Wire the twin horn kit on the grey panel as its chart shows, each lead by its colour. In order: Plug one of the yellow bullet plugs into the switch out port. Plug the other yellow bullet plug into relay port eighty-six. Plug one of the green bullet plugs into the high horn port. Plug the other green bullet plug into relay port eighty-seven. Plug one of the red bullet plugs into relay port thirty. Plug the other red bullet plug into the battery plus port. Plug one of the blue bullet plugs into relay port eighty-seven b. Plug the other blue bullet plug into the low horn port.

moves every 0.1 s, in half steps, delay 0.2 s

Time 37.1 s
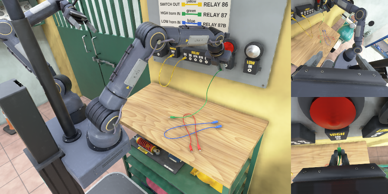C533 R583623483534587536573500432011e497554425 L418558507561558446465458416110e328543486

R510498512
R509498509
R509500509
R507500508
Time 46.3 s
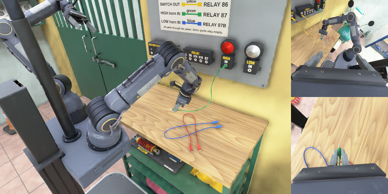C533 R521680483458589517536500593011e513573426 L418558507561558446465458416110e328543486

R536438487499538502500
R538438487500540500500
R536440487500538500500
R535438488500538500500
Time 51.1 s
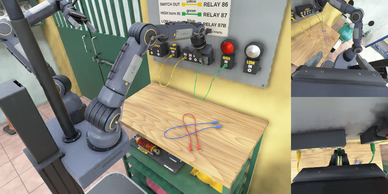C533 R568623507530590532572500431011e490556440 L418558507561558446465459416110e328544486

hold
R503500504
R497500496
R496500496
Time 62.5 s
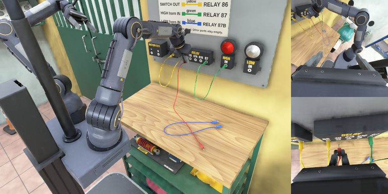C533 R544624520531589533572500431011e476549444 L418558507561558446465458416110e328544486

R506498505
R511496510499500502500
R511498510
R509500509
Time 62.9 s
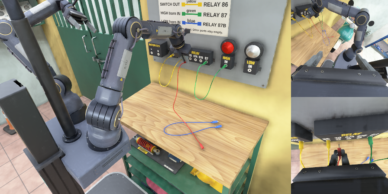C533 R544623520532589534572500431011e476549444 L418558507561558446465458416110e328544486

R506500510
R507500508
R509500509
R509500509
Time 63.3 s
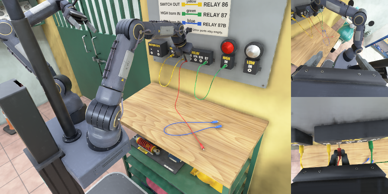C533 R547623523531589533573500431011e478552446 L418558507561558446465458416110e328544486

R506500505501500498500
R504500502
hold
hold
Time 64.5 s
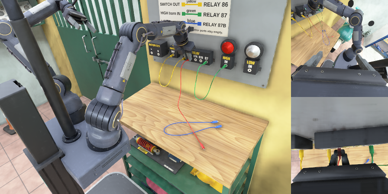C533 R549623525530590531572500431011e481556449 L418558507561558446465459416110e328544486

hold
R504500504
R499500497
R497500496
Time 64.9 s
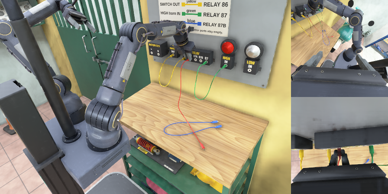C533 R549623525530590531572500431011e481556449 L418558507561558446465459416110e328544486

hold
hold
hold
hold
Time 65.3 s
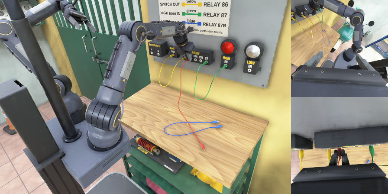C533 R549623525532589533572500431011e480554448 L418558507561558446465458416110e328544486

R497500496500500500517
hold
R497500496
hold
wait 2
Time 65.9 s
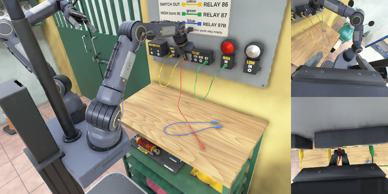C533 R549623525532589533572500431013e480554448 L418558507561558446465458416110e328544486

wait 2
R493494492
R479484479
R465476458500504500500
R452476436500510500500
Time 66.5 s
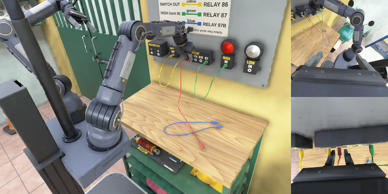C533 R548623524532589533572500431028e479554448 L418558507561558446465458416110e328544486

R448486420500520500500e438446449
R448498411500530500500
R452506409500538500500
R454512408499540502500
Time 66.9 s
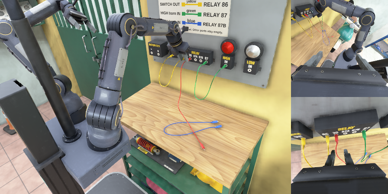C533 R539618512534589531567500426028e470543438 L418558507561558446465458416110e328544486

R458516410499540502500
R462520410498540499500
R462522405498540499500
R463524403498540499500
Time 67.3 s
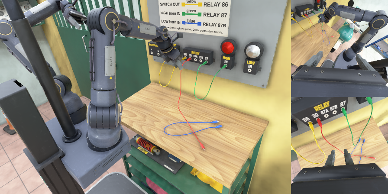C533 R529621493541589521544501410028e457536429 L418558507561558446465458416110e328544486

R468528403499540502500
R472530408499540502500e453496496
R477534408498540499500
R480534414498538499500
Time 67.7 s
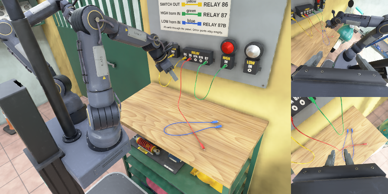C533 R522626473545589508516500401028e446533424 L418558507561558446465458416110e328544486

R485536414498540499500
R490538421500540500500
R495540426500538500500
R500542428499540502500
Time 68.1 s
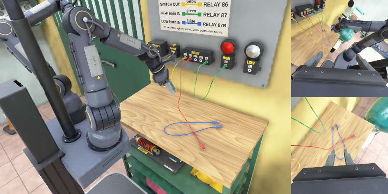C533 R517633454545589494487500401028e437534426 L418558507561558446465458416110e328543486

R505542437499538502500
R511542443500538500500
R515544447500540500500
R519546453500540500500
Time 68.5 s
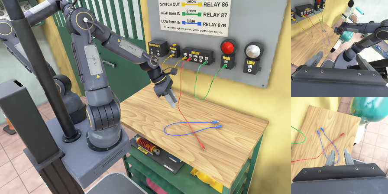C533 R517642440541589481459500409028e438537434 L418558507561558446465459416110e328543486

R524546461500538500500
R528544467500538500500
R533544474500538500500
R535544479500538500500
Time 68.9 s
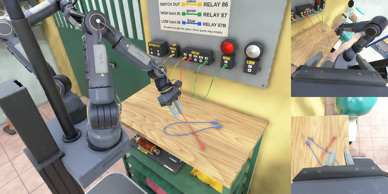C533 R521651430534589470435500424028e447543446 L418558507561558446465459416110e328544486

R538544483500538500500
R538544487500538500500
R539542493500538500500
R540542496502538501500
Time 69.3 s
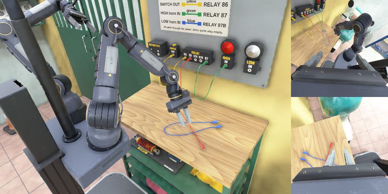C533 R529661425524589461415500447028e461552456 L418558507561558446465459416110e328544486

R540544500503538499500
R538544504501538498500
R537544503500536500500
R535548502500532500500
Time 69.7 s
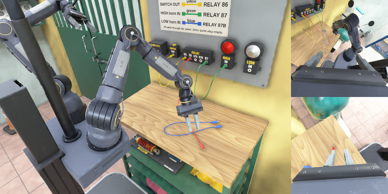C533 R537670424512589456404500473028e475564462 L418558507561558446465459416110e328543486

R527548500501524498500
R517544497501514498500
R508532497
R503516499
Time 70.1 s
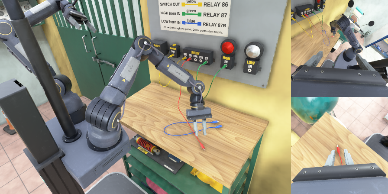C533 R545680425501589454400500497028e486578464 L418558507561558446465459416110e328544486

hold
hold
hold
R500524496500502500500
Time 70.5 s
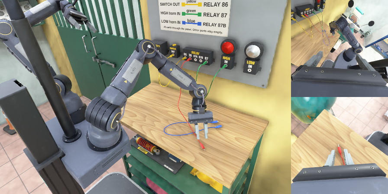C533 R546684424501589454400500499028e488581465 L418558507561558446465458416110e328543486

R502546492500506500500
R501552489
R500542491502504501500
R499532493
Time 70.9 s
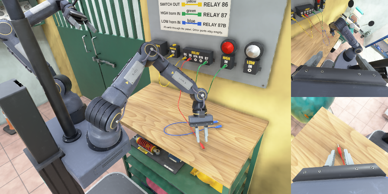C533 R546691423499589454400500501028e491585465 L418558507561558446465458416110e328543486

R501522494
R499510497
hold
R498502499500500500472
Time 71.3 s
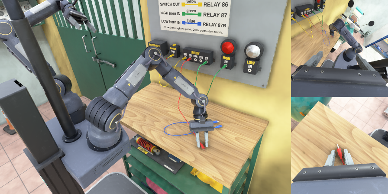C533 R546697422498589455400499503028e494589464 L418558507561558446465458416110e328543486

hold
hold
hold
hold
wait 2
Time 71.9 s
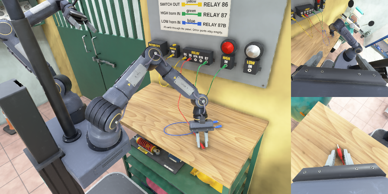C533 R546697422499589455400500503019e494590465 L418558507561558446465458416110e328543486

R498502499500500500500
hold
hold
hold
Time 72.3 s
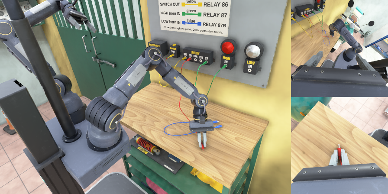C533 R546697422499589455400500503011e494590465 L418558507561558446465458416110e328543486

hold
hold
hold
R499480502
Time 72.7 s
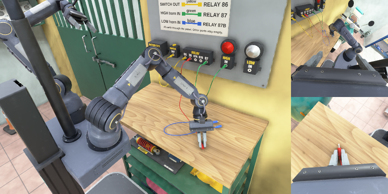C533 R546697422499589455400500503011e494590465 L418558507561558446465458416110e328543486

R494456504500498500500
R477438502500486500500
R457434501500474500500
R445442502500468500500
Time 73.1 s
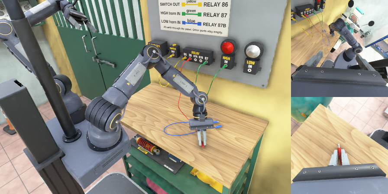C533 R546692423499589455400500502011e492586465 L418558507561558446465458416110e328543486

R441454502500464500500
R439458505499462502500
R437458509499460502500
R435460514500460500500
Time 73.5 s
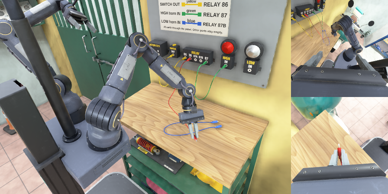C533 R535680423510589456402500479011e478570464 L418558507561558446465458416110e328543486

R432462520500462500500
R431460526500462500500
R431458530500462500500
R432458538500462500500
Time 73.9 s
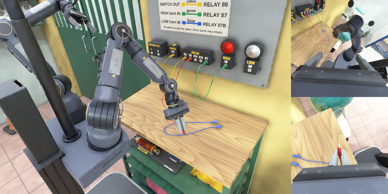C533 R521671427522589461413500451011e461557461 L418558507561558446465458416110e328543486

R434458543497462501500
R436460551497462501500
R439458559500460500500
R443458565502460501500
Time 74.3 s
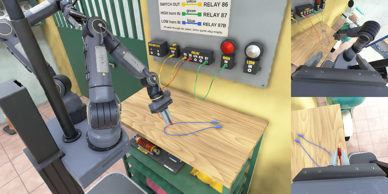C533 R507662435532589468430500428011e439548454 L418558507561558446465458416110e328543486

R448460572500460500500
R454462578500462500500
R457460586499460502500
R463460591499460502500
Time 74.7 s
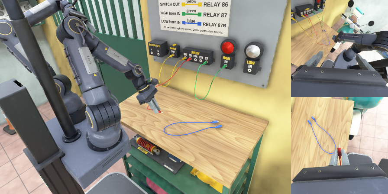C533 R494652449540589479454500411011e421543441 L418558507561558446465458416110e328543486

R470462595500462500500
R476464602502462501500
R480464606502460501500
R489466606500460500500
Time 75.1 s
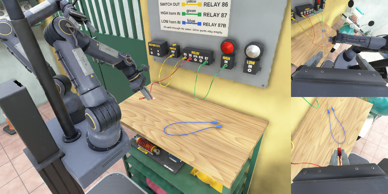C533 R486644468544589491482499402011e415541433 L418558507561558446465458416110e328543486

R494466611500460500500
R500470612502462501500
R504470614502460501500
R509472612502460501500
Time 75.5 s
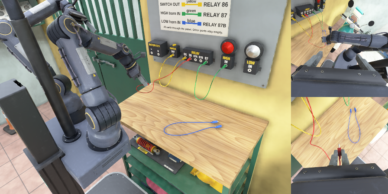C533 R483636492545589504511499401011e420541435 L418558507561558446465459416110e328544486

R513474612502460501500
R520476608502460501500
R522478603502460501500
R528480601502460501500
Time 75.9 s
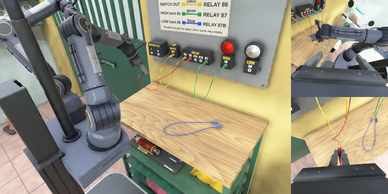C533 R484629516541590517540499408011e429543443 L418558507561558446465459416110e328544486

R530484600502464501500
R533486590502470501500
R535490578501478498500
R534494557501488498500
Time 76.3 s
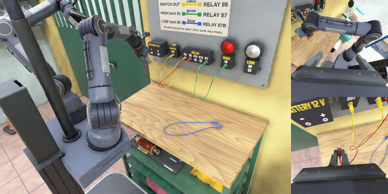C533 R490625539534590528564500423011e443548453 L418558507561558446465459416110e328544486

R529498539502494501500
R518500518
hold
hold
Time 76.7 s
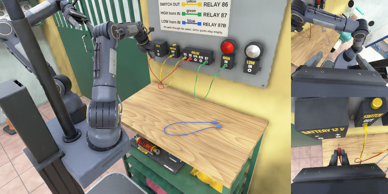C533 R497623552531590532572500431011e452556462 L418558507561558446465459416110e328544486

hold
R504498504
R509498509
R511500510
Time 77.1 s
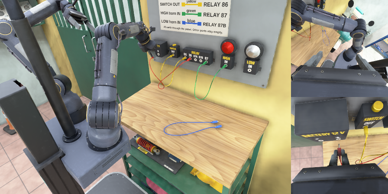C533 R498623553531590532572500431011e452556462 L418558507561558446465458416110e328543486

R509498509
R510500507
R508500506
R507500508
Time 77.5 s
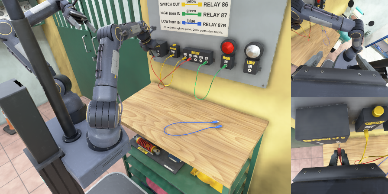C533 R500623555531590532572500431011e454559464 L418558507561558446465458416110e328543486

R507500508501500498500
R506500505
hold
hold
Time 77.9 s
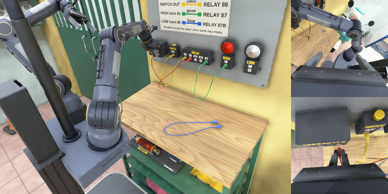C533 R501623557531590532572500431011e455561466 L418558507561558446465459416110e328543486

hold
R506500505
R511500510
R513500513
R517500515
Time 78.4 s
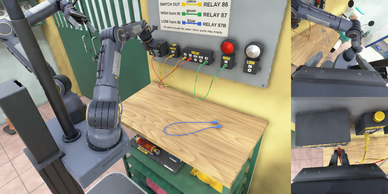C533 R502623557531590532572500431011e456562466 L418558507561558446465459416110e328543486

R515500514
hold
hold
R504500502
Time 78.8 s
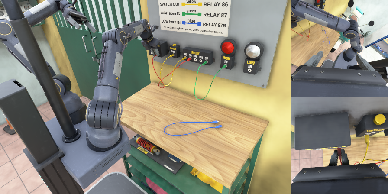C533 R503623558530590531572499431011e457564468 L418558507561558446465459416110e328543486

R499500497
R497500496
hold
R497500496
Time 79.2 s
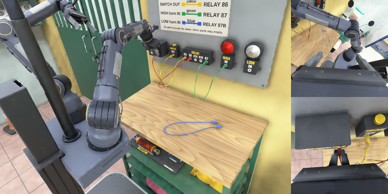C533 R503623558531590532572500431011e457563467 L418558507561558446465458416110e328543486

hold
R497500496500500500517
hold
hold
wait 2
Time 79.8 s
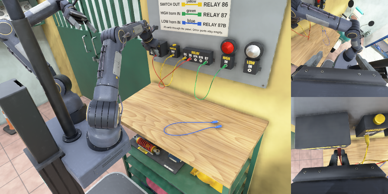C533 R503623558531589533572500431013e456562467 L418558507561558446465458416110e328543486

hold
R497498496500500500512
R487488485
R476478468
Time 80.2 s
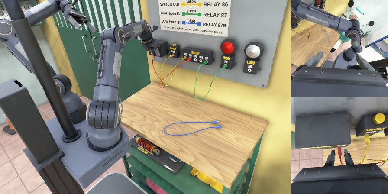C533 R502623558531589532572500431034e456562466 L418558507561558446465458416110e328543486

R479472443500504500500
R491472419500510500500
R513478402500516500500
R530486394500518500500
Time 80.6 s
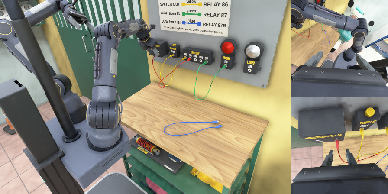C533 R499619550532589532571500430040e453555461 L418558507561557446465458416110e328543486

R543494392501518498500
R546498395501516498500
R550502395500516500500
R550506400498516499500
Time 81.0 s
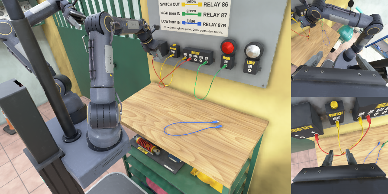C533 R506616527536589529562500421040e450543446 L418558507561557446465458416110e328543486

R553510399499516497500e504480453
R552512401501514498500e505482453
R554516402500514500500
R556520401500514500500
